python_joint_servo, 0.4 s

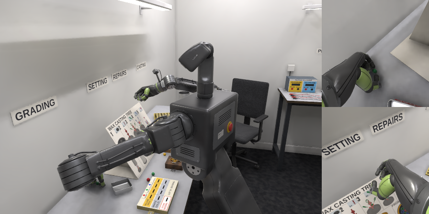R joints 79 56 -64 125 52 -60 114, 508 -96 320, 28 77 -57, 94 -35 -1, 8, tips 18 30 106, 18 64 107, 6 43 74, -10 40 66, -21 39 59. L joints 72 69 -105 117 29 -45 85, 441 271 -5, 1 -16 -99, -100 -9 1, 13, tips 17 -27 106, 18 -66 107, 6 -44 74, -10 -41 65, -21 -39 59. Torso joints 452. Base. Camera -384 798 697, 59 -74 -32, -79 -61 -3
right.servo_j([1.377, 0.973, -1.114, 2.189, 0.905, -1.056, 1.998])
right.gripper.move(0.008)
right.move_thumb(0.018, 0.030, 0.106)
right.move_index(0.018, 0.064, 0.107)
right.move_middle(0.006, 0.043, 0.074)
right.move_ring(-0.010, 0.040, 0.066)
right.move_little(-0.021, 0.039, 0.059)
left.servo_j([1.257, 1.211, -1.831, 2.049, 0.510, -0.778, 1.486])
left.gripper.move(0.013)
left.move_thumb(0.017, -0.027, 0.106)
left.move_index(0.018, -0.066, 0.107)
left.move_middle(0.006, -0.044, 0.074)
left.move_ring(-0.010, -0.041, 0.065)
left.move_little(-0.021, -0.039, 0.059)
torso.move(0.452)
base.move(0.000, 0.000, 0.000)

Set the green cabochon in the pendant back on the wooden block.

right.servo_j([1.377, 0.971, -1.114, 2.186, 0.906, -1.055, 1.996])
right.move_index(0.018, 0.063, 0.107)
left.servo_j([1.247, 1.205, -1.831, 2.038, 0.502, -0.771, 1.491])
left.move_index(0.017, -0.067, 0.108)
left.move_middle(0.006, -0.044, 0.073)
left.move_ring(-0.010, -0.041, 0.066)
left.move_little(-0.022, -0.039, 0.059)
